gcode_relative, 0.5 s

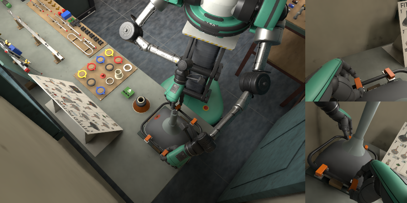R 438 -5 105, 8 25 -96, 95 -31 0, 14, tips 15 27 124, 15 67 125, 7 45 63, -10 42 56, -22 42 51. L 674 32 107, -16 -47 -87, -95 31 0, 14, tips 15 -26 124, 15 -66 126, 7 -45 63, -10 -43 56, -22 -42 51. Base. Camera 932 95 1152, -40 -19 -90, -42 91 0

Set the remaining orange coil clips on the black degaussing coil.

T1 G91 G1 X-0.1 Y-0.1 Z-4.2 A0.0 B0.0 C0.0 S0.0
T2 G91 G1 X0.5 Y-0.5 Z-4.5 A0.0 B0.0 C0.0 S0.0
